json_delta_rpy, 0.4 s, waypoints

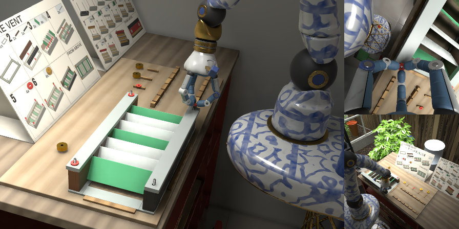R 339 14 95, 0 26 -97, 100 0 1, 12, tips 0 -14 133, 12 7 132, -13 7 132. Camera 147 1092 707, 19 -84 -51, -96 -28 9

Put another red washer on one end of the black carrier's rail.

{"arm": {"position": {"x": -0.8, "y": 1.5, "z": -4.0}, "rotation": {"roll": -5.0, "pitch": 0.2, "yaw": 0.0}, "grip": 0.00, "thumb": {"thumb_x": 0.0, "thumb_y": 3.4, "thumb_z": -2.2}, "index": {"index_x": -3.2, "index_y": -3.0, "index_z": -2.1}, "middle": {"middle_x": 5.2, "middle_y": -2.5, "middle_z": -3.3}}}
